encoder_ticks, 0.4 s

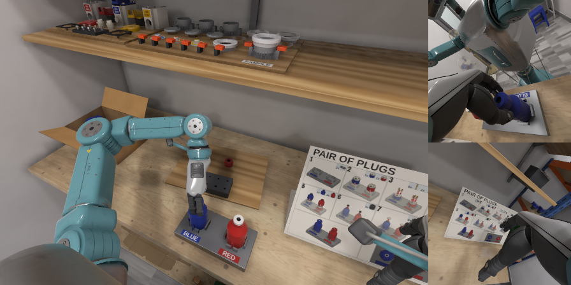R joints 116 21 -51 100 70 -113 66, 492 -75 342, 9 12 -99, 99 6 10, 96, tips 15 -12 123, 21 106 124, 4 106 125. L joints 136 73 -112 113 140 -91 -78, 349 289 147, 0 1 -100, 50 87 1, 48, tips 15 -15 124, 21 -78 125, 4 -78 125. Torso joints 246. Base. Camera 202 -31 668, 42 64 -65, 84 -55 0
3365,2289,1464,3181,2847,763,2802,96,15,-12,123,21,106,124,4,106,125,3592,2882,775,3337,3639,1016,1155,48,15,-15,124,21,-78,125,4,-78,125,246,0,0,2048

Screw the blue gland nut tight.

3365,2289,1464,3182,2847,764,2801,96,15,-12,123,21,106,124,4,106,125,3633,3061,820,3497,3457,1192,1668,41,15,-19,124,21,-74,125,4,-74,125,246,0,0,2048
